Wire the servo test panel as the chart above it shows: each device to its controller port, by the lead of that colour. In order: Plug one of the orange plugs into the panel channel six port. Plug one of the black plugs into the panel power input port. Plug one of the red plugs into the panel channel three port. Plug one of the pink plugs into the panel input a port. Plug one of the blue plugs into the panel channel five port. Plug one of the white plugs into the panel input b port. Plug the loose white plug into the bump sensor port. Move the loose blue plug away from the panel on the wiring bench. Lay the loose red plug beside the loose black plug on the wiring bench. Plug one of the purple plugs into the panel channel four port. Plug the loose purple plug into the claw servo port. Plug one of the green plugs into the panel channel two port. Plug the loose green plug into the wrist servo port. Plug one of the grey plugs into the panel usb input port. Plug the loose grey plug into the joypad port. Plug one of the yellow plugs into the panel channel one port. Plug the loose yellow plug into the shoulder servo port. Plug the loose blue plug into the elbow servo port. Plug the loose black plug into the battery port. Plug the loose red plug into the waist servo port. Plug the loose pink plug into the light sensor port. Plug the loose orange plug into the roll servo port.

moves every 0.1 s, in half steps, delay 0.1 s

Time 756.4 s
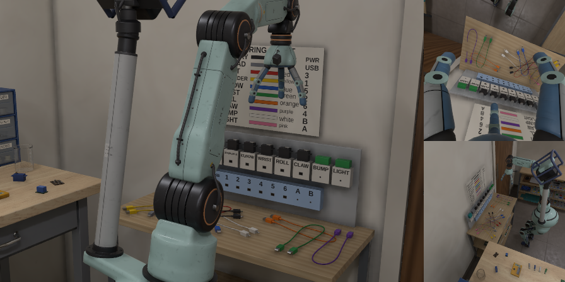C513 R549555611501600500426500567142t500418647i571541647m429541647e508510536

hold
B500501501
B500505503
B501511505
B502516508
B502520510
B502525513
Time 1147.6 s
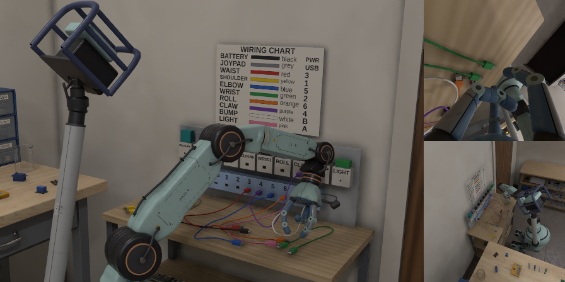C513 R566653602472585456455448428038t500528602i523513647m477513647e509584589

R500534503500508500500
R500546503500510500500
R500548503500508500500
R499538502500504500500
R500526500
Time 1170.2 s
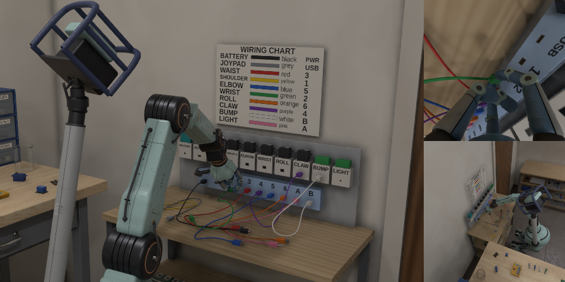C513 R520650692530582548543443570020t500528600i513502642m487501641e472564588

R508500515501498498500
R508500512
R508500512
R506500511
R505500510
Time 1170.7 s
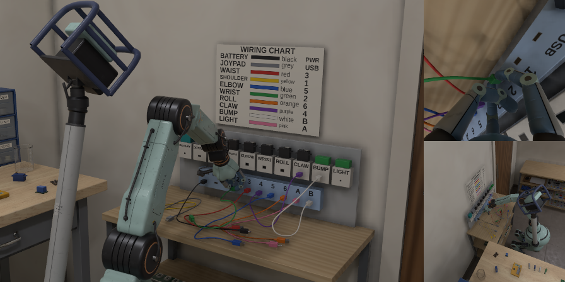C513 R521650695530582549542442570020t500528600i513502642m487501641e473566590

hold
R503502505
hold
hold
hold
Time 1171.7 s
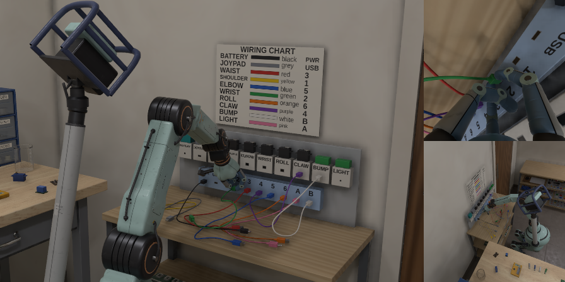C513 R522650697530582549542442570022t500528600i515502640m486501640e474566591

Ri507506498m493507498
Rt500500501i507506503m493507503
Ri501504504m498505504
Rt500500501i496501503m504501503
Rt500500502i495500503m505500503
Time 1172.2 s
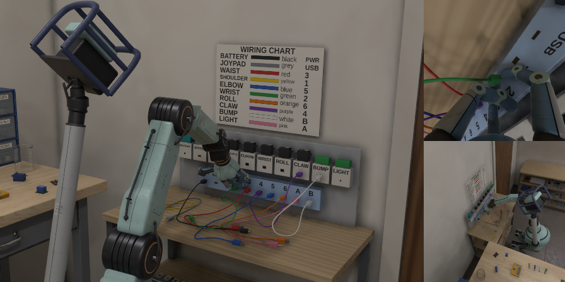C513 R522650697531582549542442570037t500528601i523511643m477510642e474566591

Ri498500503m503500503
Rt500500501m500501504
Ri500501502
hold
R498500499m500501500
R494500489
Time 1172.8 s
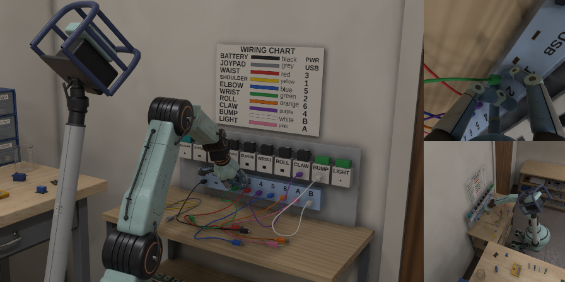C513 R522650697531582549542442570033t500528602i520512646m480511647e474566591

R489500480499500504500
R487502475498500511500
R488506477497502516500
R493502486498502511500
hold
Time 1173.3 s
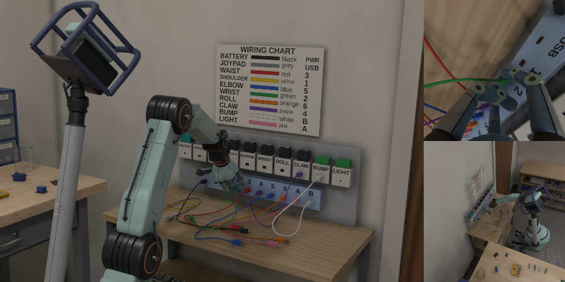C513 R519651691524585548547447571033t500528602i520512646m480512646e473564588

hold
hold
Ri492495501m508495501
hold
Ri491495500m509495500
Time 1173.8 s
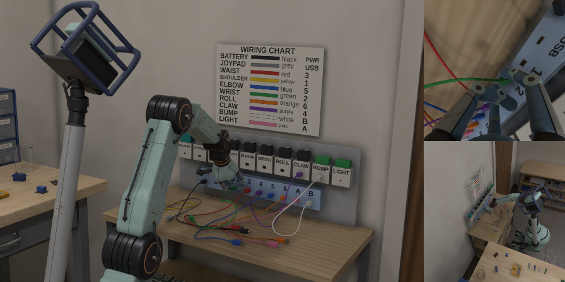C513 R519651691523585547547447571026t500528602i515509648m485509647e473564588

Ri495497499
hold
hold
hold
hold
hold
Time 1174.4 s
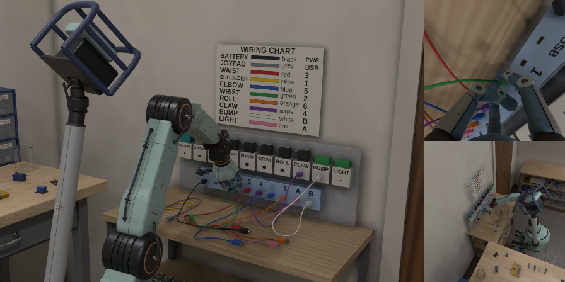C513 R519651691523585547547447571019t500528602i511506647m490506647e473564588

R502500504
R506500508
R506498511t500500499i499500500
R508498512t500500498i498502500
R510498513i498505501m501506501
R511498518500500500500i497509502m501510502
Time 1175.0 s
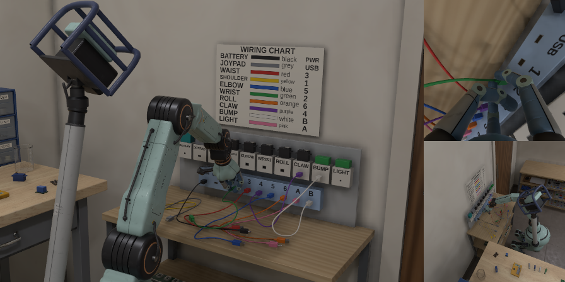C513 R520650693523585547547448571017t500528601i510501646m489501646e474565590

R511498518i497514502m502516502
R511498520t500500501i500517503m501517503
R510496516
R511494515t500500502i500507501m501507502
R511498515i500511501m502513502
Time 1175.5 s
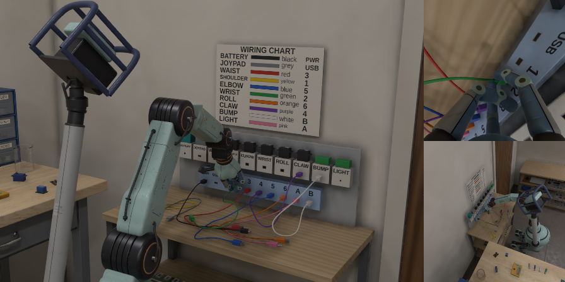C513 R521650694523586546548449572017t500528601i510501646m489500645e475567592

R510500513i499516502m501517504
R502500501t500500498i502518503m497519505
R494496492i503519504m493521506
R490492487i503520504m491523506
R490490484
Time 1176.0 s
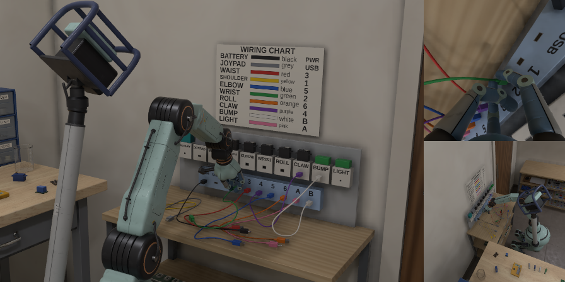C513 R520650693523585547547448571026t500528601i514511648m486509649e474565589

R492494488i492487496m508489495
Rt500500501i491481495m508484495
Rt500500502i492482495m507486496
hold
Ri508504500m491504499
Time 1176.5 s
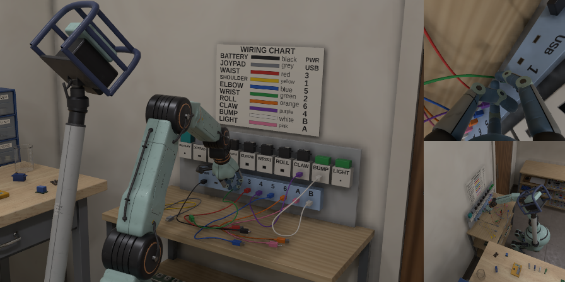C513 R519649691523585547547448571016t500528602i507502645m490506647e473564587

Ri507506499m492504499
Ri508507500m491505499
Rt500500499i510508502m492505501
Rt500500498i510507502
hold
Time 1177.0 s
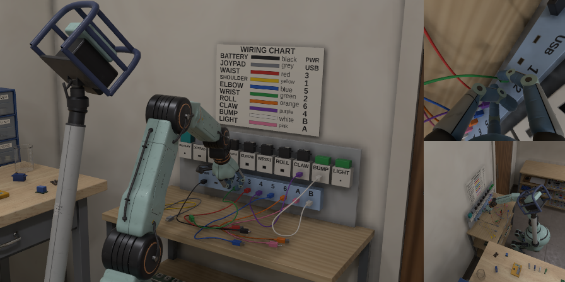C513 R519649691523585547547448571031t500528602i517509645m480511646e473564587

hold
hold
Rt500500501
hold
Rt500500502
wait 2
R497492492
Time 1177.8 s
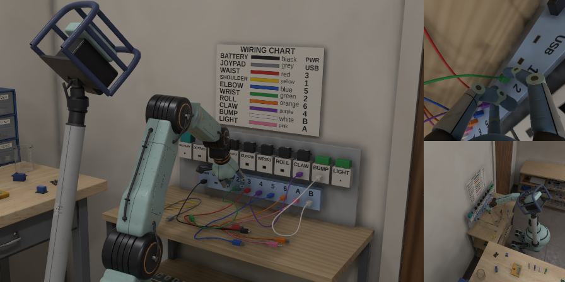C513 R519649691523585547547448571038t500528602i523513646m478513647e473564587

R490480484500498500500
R479464469500494500500
R467452456500488500500
R456448447498476499500
R447448441497462497500
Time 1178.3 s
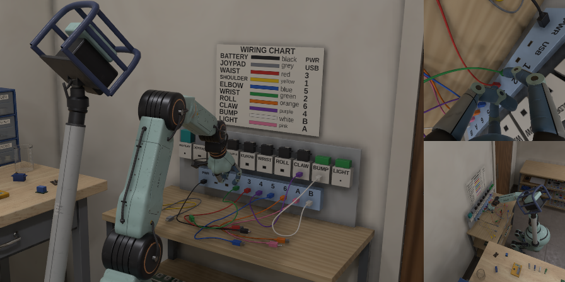C513 R512639681519585549539447575038t500528603i523513646m478513647e467558575

R442456442497456497500
R441472443498454499500
R442504445498452499500
R444534446498452499500
R447554451498456499500
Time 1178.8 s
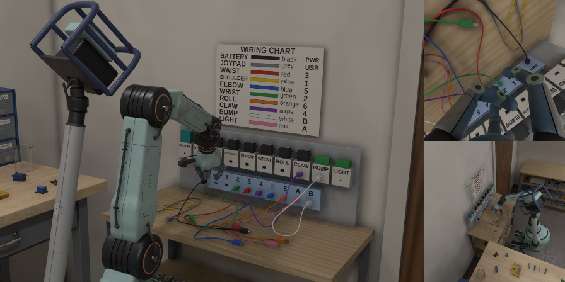C513 R496636666500585552502448585038t500528602i523513646m478513647e460554559

R451562455500460497500
R462564465500468497500
R474558475500478500500
R488544487
R497528497
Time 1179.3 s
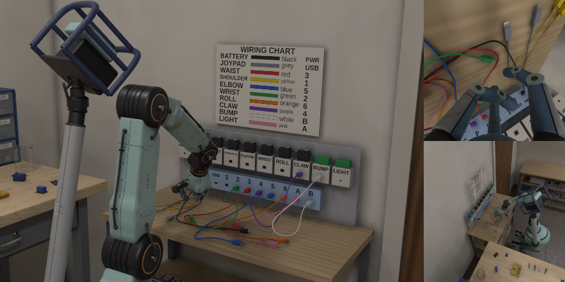C513 R487652657488585551481447583038t500528602i523513646m478513647e459554559

R500514500
R500504500
hold
hold
R500516497507494501500
R501532496515488505500
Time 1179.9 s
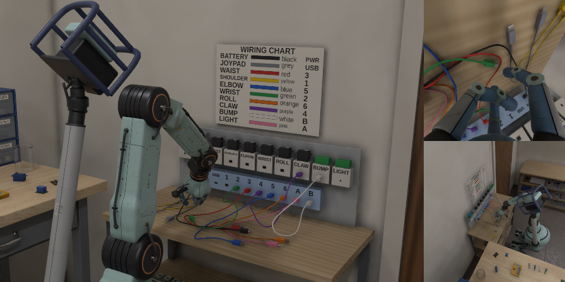C513 R486654657487585552480447582038t500528602i523513646m478513647e460554561

R502544494519486506500
R502548494520486504500
R502542494514492502500
R501530498
R500518500
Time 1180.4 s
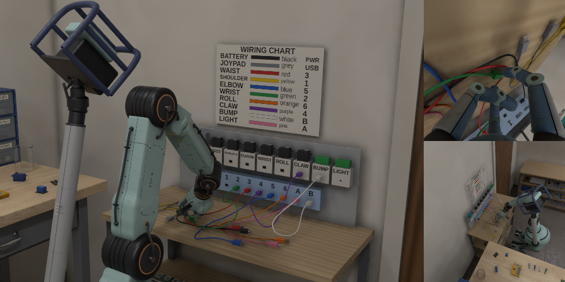C513 R487665656479576561475435572038t500528603i523513646m478513647e464556568

R500508500500498500500
hold
hold
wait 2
Ri491495500m509495500
Ri486492495m515491494
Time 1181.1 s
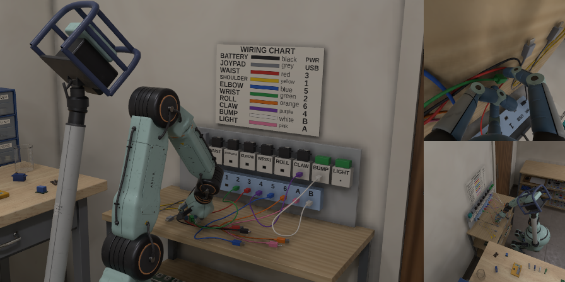C513 R487666656478576561474435571038t500528603i523513646m478513647e465556569

Ri483490492m517490492
Ri483491491m517490491
Ri484492489m516492489
Ri482495489m517494489
Rm517496489
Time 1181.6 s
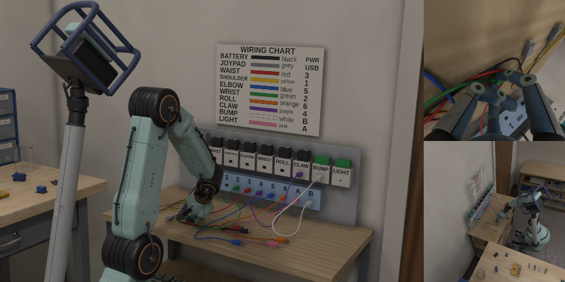C513 R487666656478576561474435571019t500528603i512503642m489502642e465556569

Rt500500499i482499490
Rt500500498i482499491m517498491
hold
hold
hold
R500490500
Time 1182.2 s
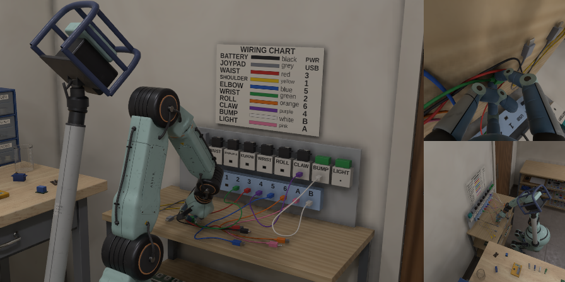C513 R487666656478576561474435571019t500528601i512502642m489502642e465556569

R500478500
R500458500
R500440500
R500424500
R500416500
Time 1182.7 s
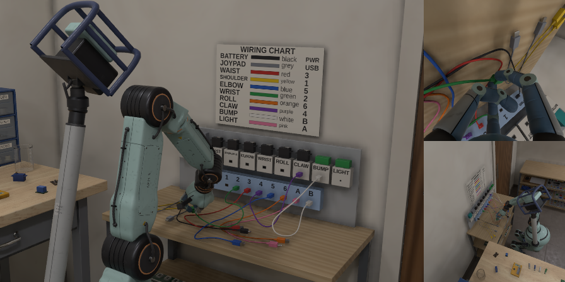C513 R487653656478576561474435571018t500528601i512502642m489502642e459554561

R500416500
R500420500
R500440500
R500460503
R500480503
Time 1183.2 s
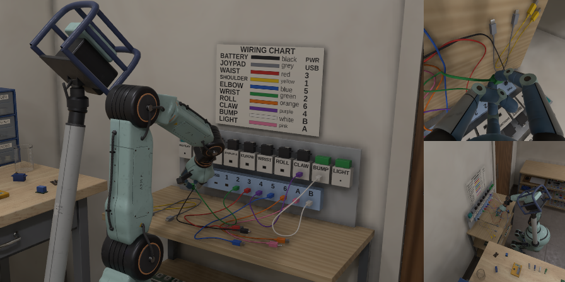C513 R487635656478576561474435572019t500528601i512502642m489502642e453553553

hold
R500500500502500501500
hold
hold
hold
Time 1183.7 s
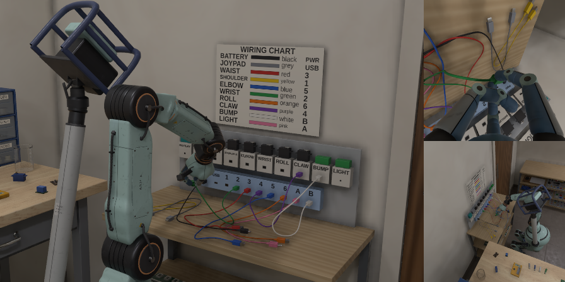C513 R487634656478576562474435571018t500528601i512502642m489502642e453553553

R503500500497502500500
R511496502496508499500
R521490503494516498500
R530484502491522498500
R540480503490528496500
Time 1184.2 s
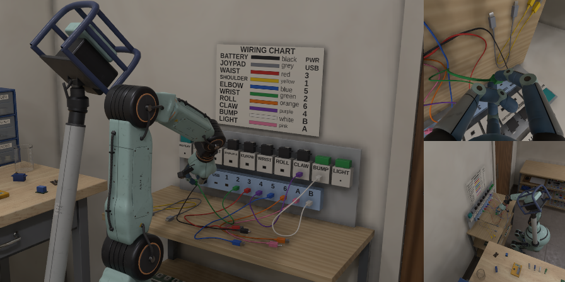C513 R491632656485579560482438577019t500528601i512502642m489502642e453553553

R548478502489534498500
R555476500487540500500
R558472500487542500500
R561468500487546500500
R561468500489546501500
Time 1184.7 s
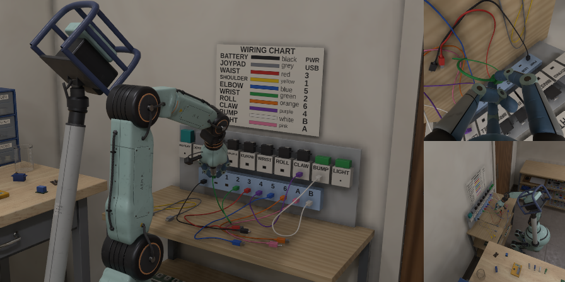C513 R507625656507585552512448585018t500528601i512502642m489502642e455554554

R561464497489546501500
R556466496490542502500
R551468496492538503500
R542474497493530502500
R528480498494520500500
